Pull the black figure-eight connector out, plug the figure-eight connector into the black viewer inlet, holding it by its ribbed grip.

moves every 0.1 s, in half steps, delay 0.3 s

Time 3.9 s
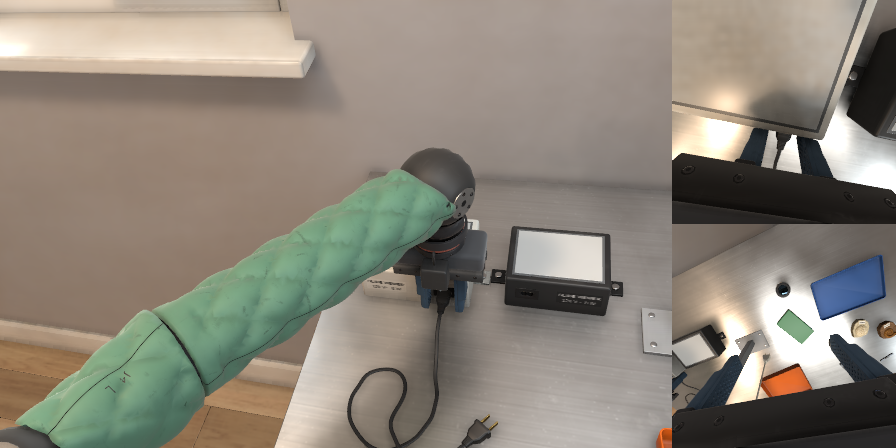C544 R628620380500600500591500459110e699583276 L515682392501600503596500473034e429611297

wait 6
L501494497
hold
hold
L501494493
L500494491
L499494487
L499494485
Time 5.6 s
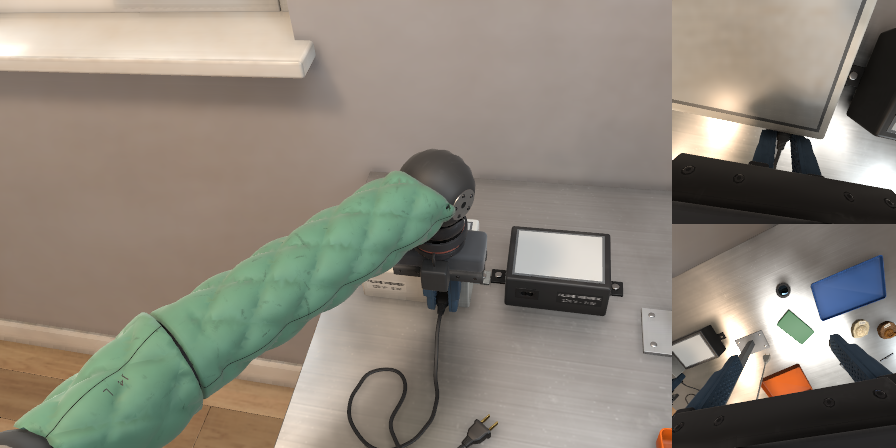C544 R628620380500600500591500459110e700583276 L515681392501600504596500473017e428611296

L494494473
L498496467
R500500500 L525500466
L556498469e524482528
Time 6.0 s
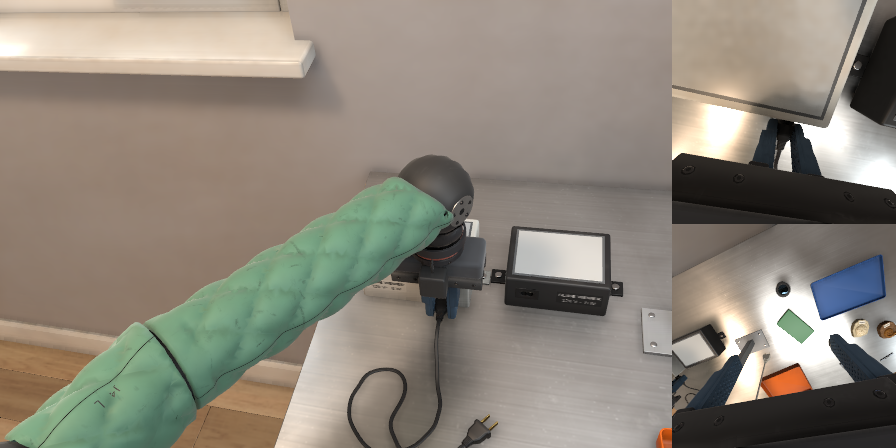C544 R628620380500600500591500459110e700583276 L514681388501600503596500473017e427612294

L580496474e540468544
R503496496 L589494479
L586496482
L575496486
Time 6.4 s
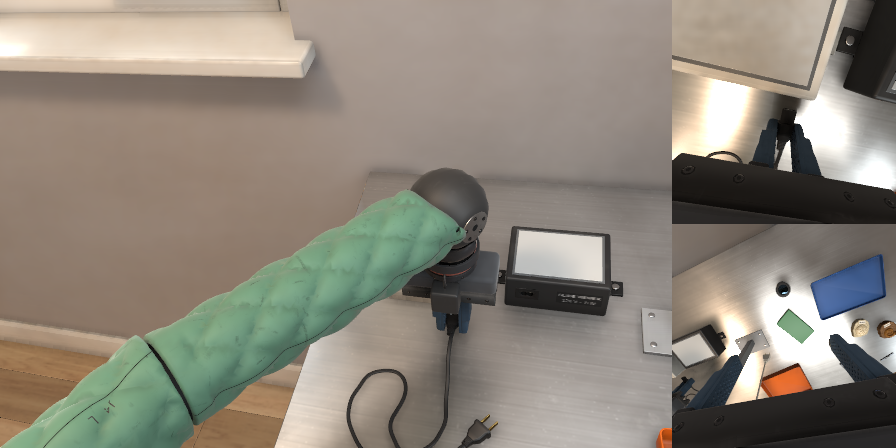C544 R628620380500600500591500459110e699583276 L519681382501600503596500473017e427612294

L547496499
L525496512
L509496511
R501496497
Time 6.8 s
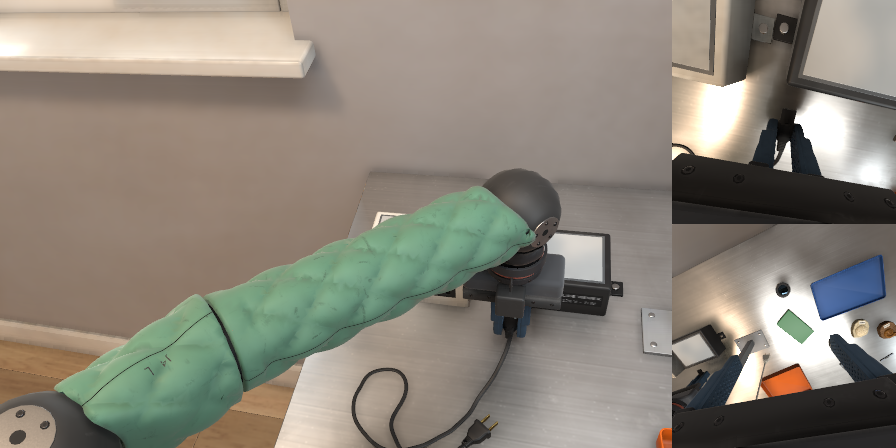C544 R628620380500600500591500459110e699583276 L538681379501600503596500473017e436606304

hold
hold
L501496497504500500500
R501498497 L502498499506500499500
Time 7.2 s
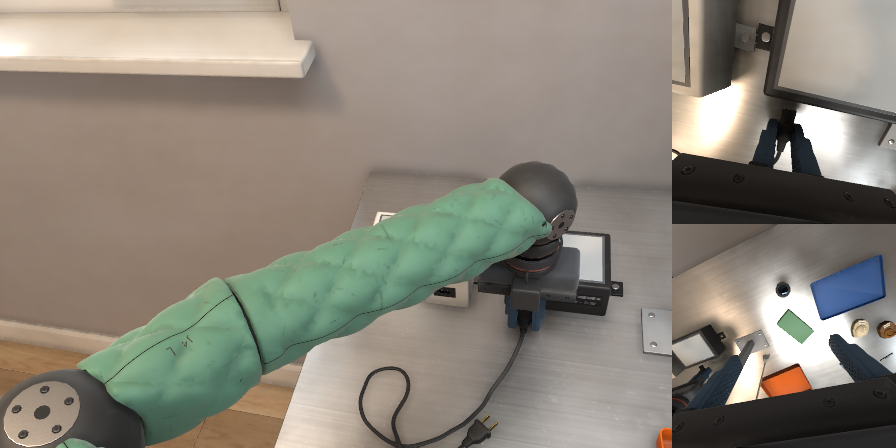C544 R628620380500600500591500459110e699583276 L540681381501600503596500473017e438606305

L502498499508500498500
L499496498510500497500
L501496497510500497500
L502496499508500498500
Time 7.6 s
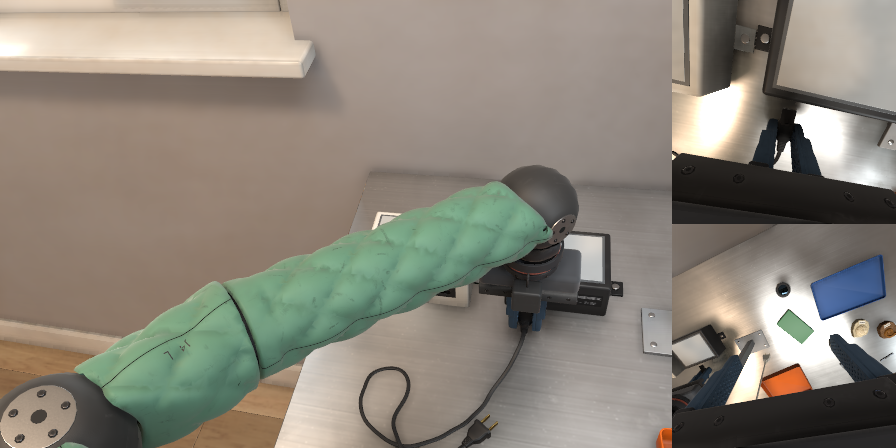C544 R628620380500600500591500459110e699583276 L540681381502600506596500473017e437606305

L504496503506500499500
L504496507
L503496505502500499500
hold
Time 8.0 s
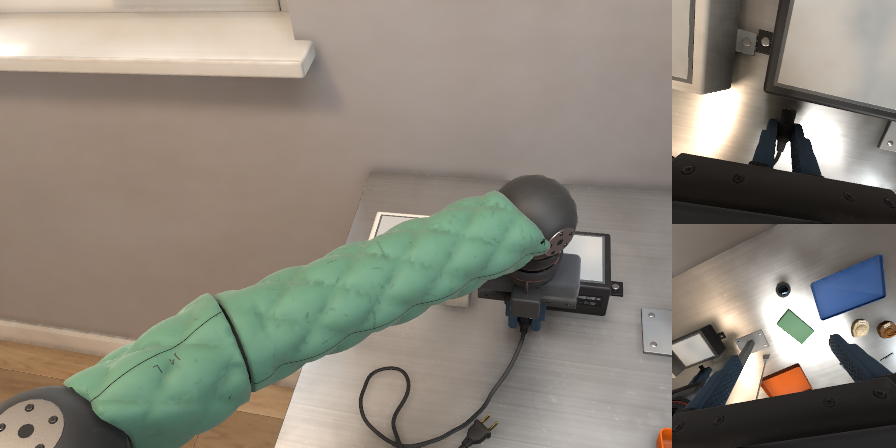C544 R628620380500600500591500459110e699583276 L540681381504599512596500473017e435608303

hold
L501496497
hold
L501498502
L503498505e514490513
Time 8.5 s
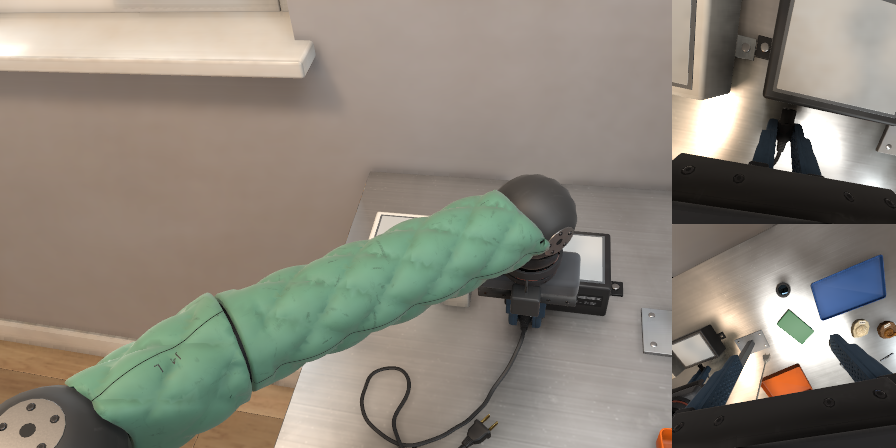C544 R628620380500600500591500459110e699583276 L540681382504599513596500473017e435608303

L505496509
L505494509
L504496507
L501496506
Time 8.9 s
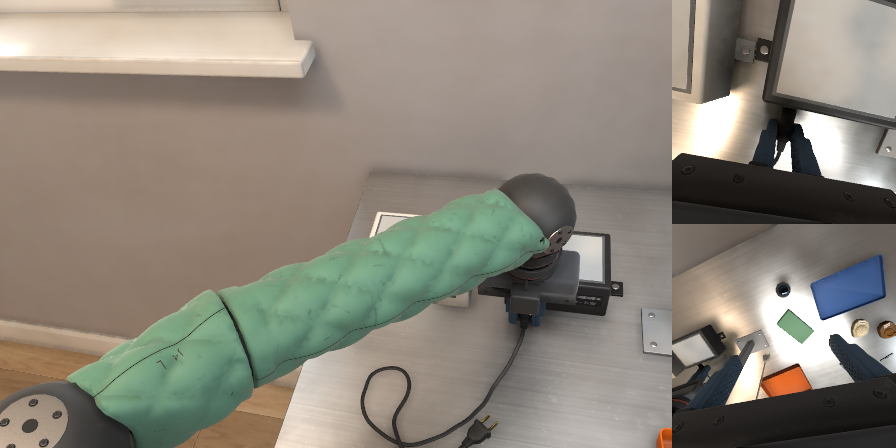C544 R628620380500600500591500459110e699583276 L541682383504599513596500473017e436607304

L502496504
hold
L502496499503498501500
hold
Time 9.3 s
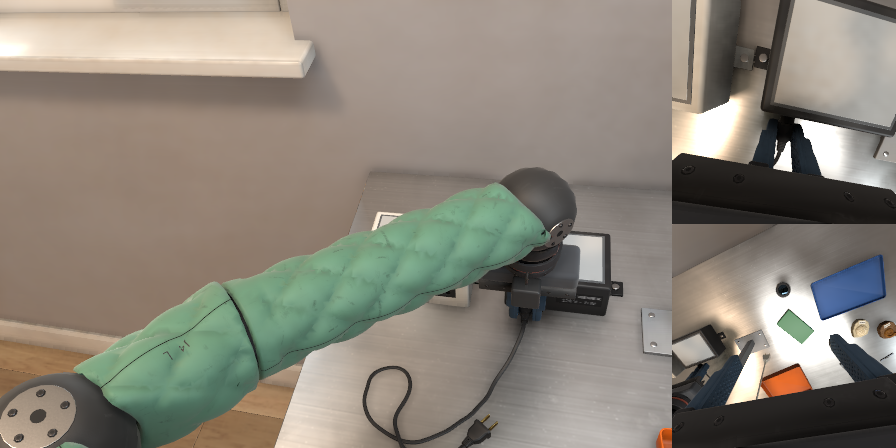C544 R628620380500600500591500459110e699583276 L541682385504599513596500472017e437606305

hold
L503496505
L504496511
L506496515
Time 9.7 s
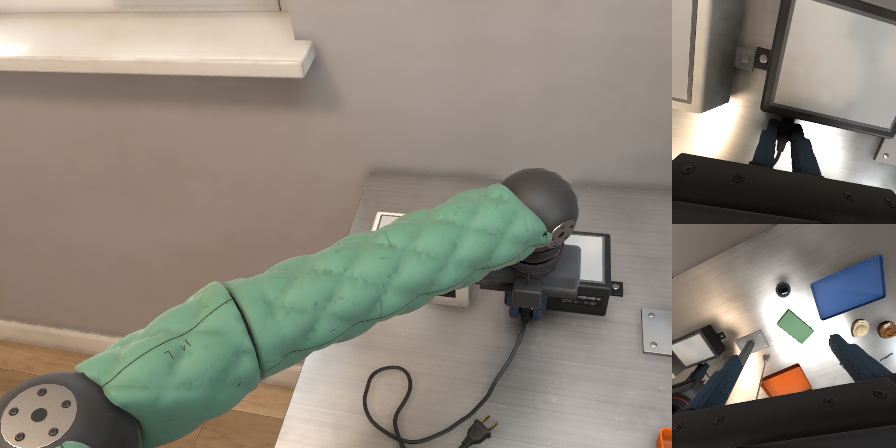C544 R628620380500600500591500459110e699583276 L541682385504599514596500473017e437606305

L506496515
L505496518502500499500
L506496519
L505496518
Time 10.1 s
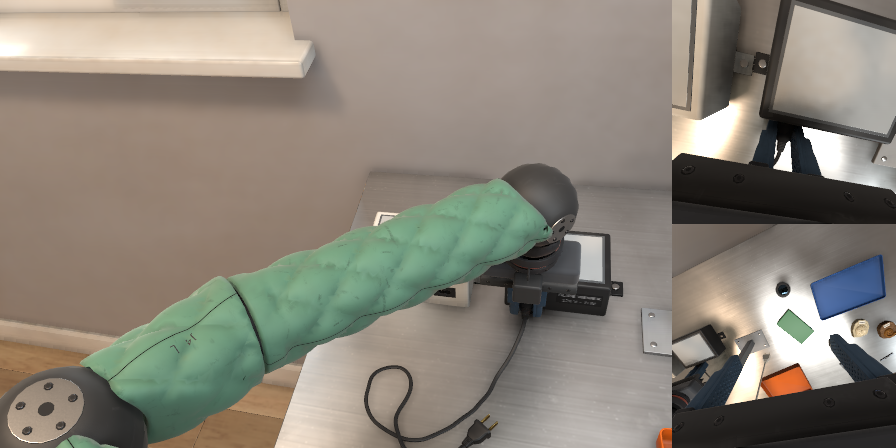C544 R628620380500600500591500459110e699583276 L542682387504599513596500473017e439606306

R501498497 L504496511
L502496508
L500496500
L500496496
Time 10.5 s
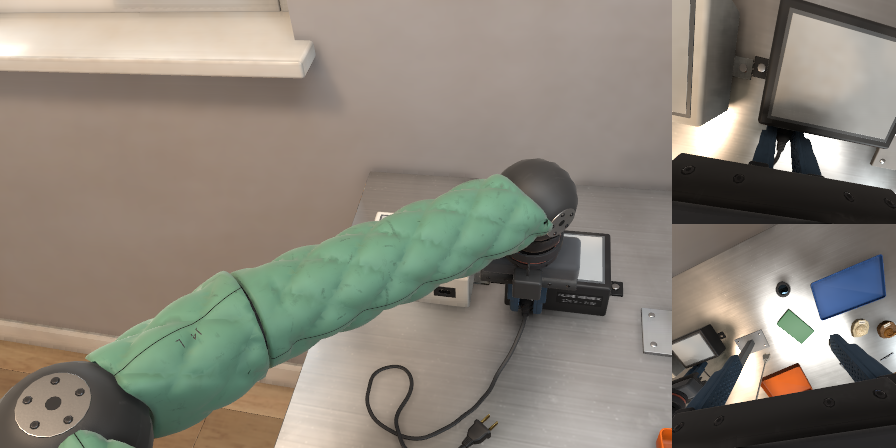C544 R628620380500600500591500459110e699583276 L542682388504599512596500473017e440605307

L499496494
L501496493
R502494495
hold
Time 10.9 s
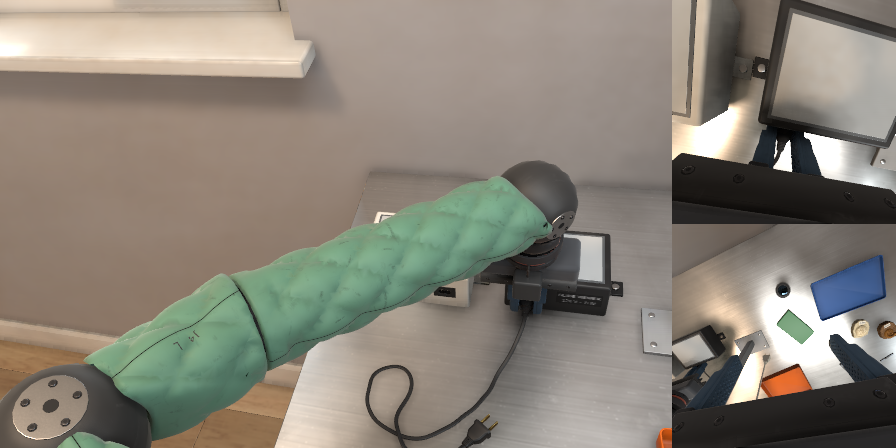C544 R628620380500600500591500459110e699583276 L542682388504599514596500473017e439606306

hold
L502496495500500500528
R500496496
hold
L501492497
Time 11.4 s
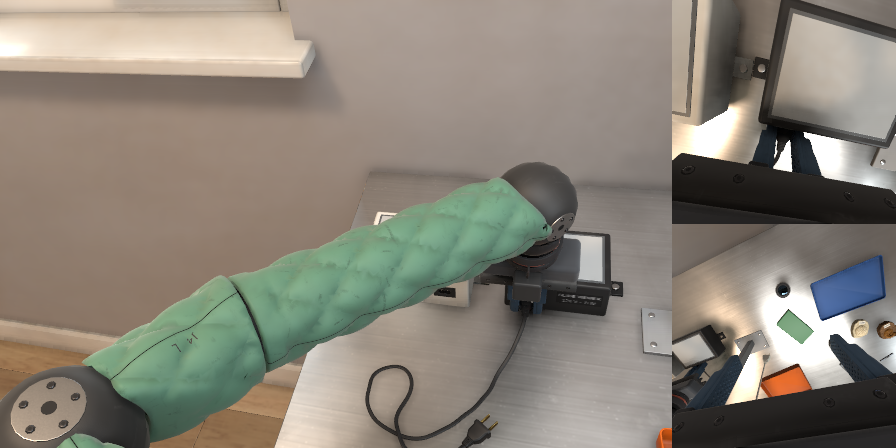C544 R628620380500600500591500459110e700583276 L542682388504599514596500473017e438606306

L501480497
L499462494500500500505e506486503
L499438489
R500496496 L498420488500500500507
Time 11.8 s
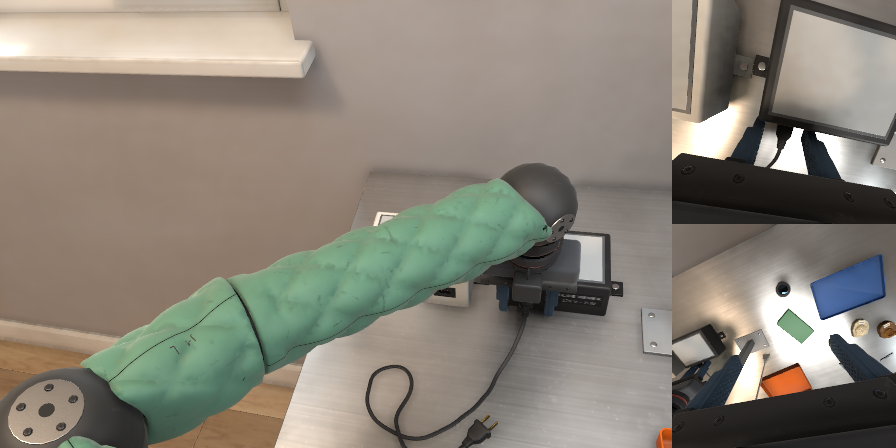C544 R628620380500600500591500459110e700583276 L542681387504599514596500473045e438606306

L497410486
L497408486
L498424488e504480500
L498450492
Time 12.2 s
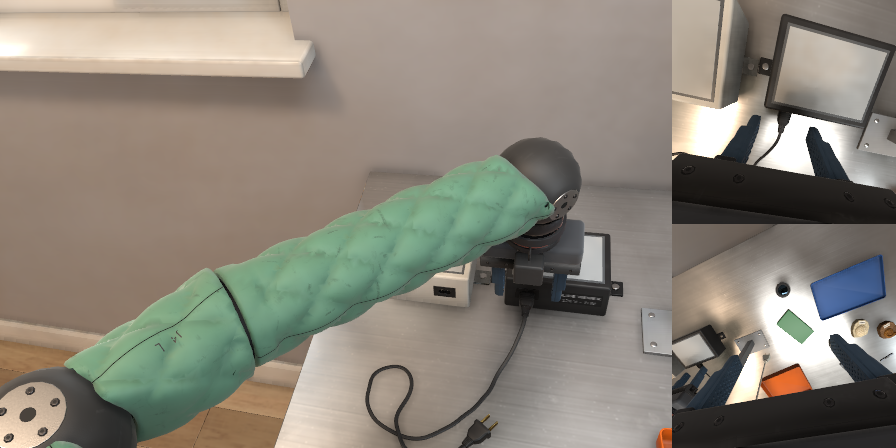C544 R628620380500600500591500459110e700583276 L541668386504599514596500473057e436603303

L500476496
L501492497500500500503
hold
hold
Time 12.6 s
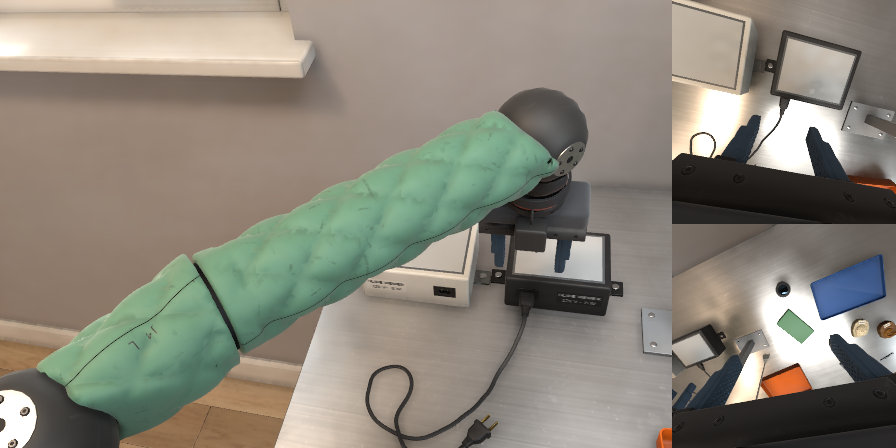C544 R628620380500600500591500459110e700583276 L541655384504599514596500473057e436600302

hold
hold
hold
L501496497
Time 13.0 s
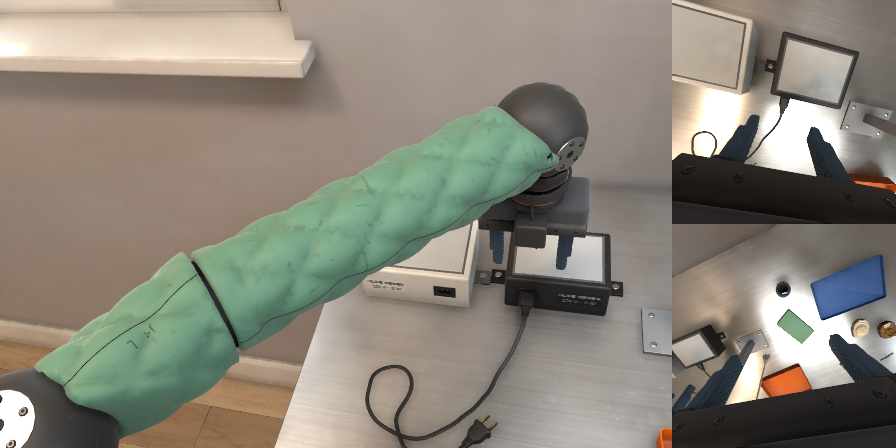C544 R628620380500600500591500459110e699583276 L541654384505599514596499473060e436600302

hold
hold
hold
hold
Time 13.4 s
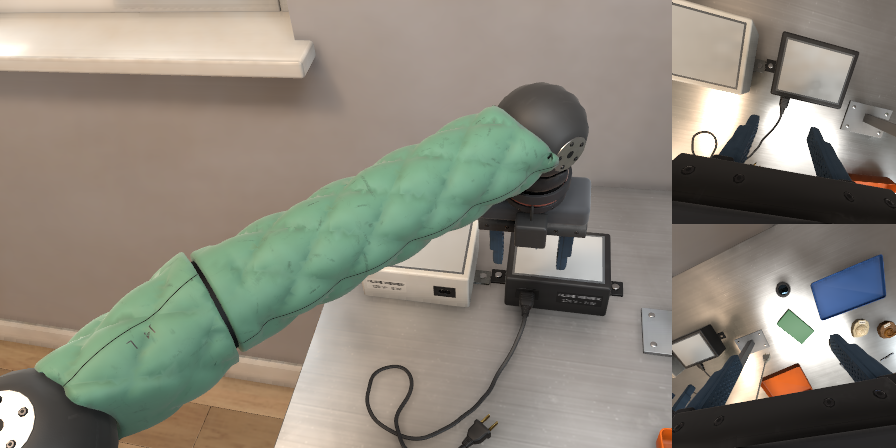C544 R628620380500600500591500459110e700583276 L541654384504599514596499473060e436600302

hold
hold
hold
hold
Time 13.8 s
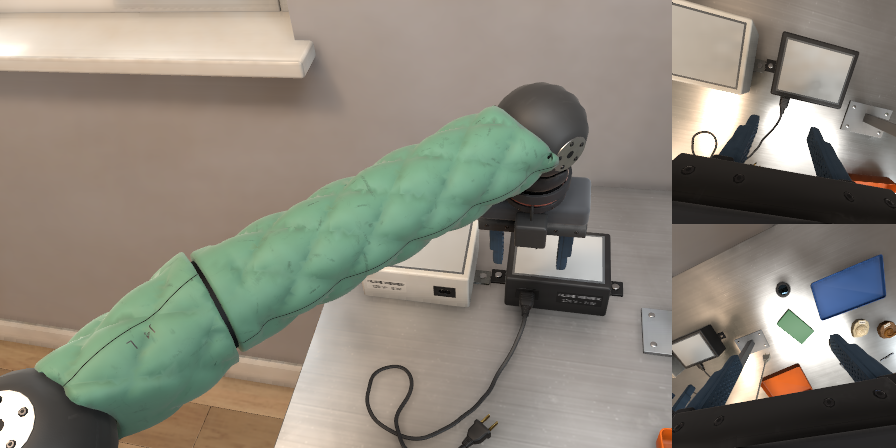C544 R628620380500600500591500459110e700583276 L541654384504599514596499473060e436600302

done
